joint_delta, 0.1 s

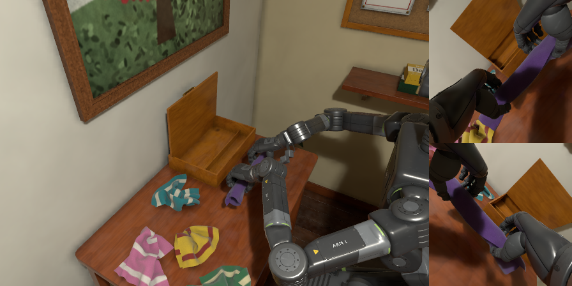R joints 69 26 -68 109 30 -84 58, 530 -36 120, 17 -1 -99, 96 23 16, 36, tips 18 18 125, 21 72 125, 4 67 126, -13 62 122, -28 64 109. L joints 71 41 -69 111 41 -69 46, 541 114 121, 17 0 -99, -92 35 -16, 38, tips 19 -19 124, 21 -74 126, 4 -71 126, -13 -64 122, -28 -66 110. Torso joints 262. Camera 237 894 982, 37 -69 -62, -88 -47 0

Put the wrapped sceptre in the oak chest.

R521515509454541535460485t497511498i500495499m500495498r500501500l500500500 L529452492434518499485485t499473492i500517496m500510497r500503499l500500500
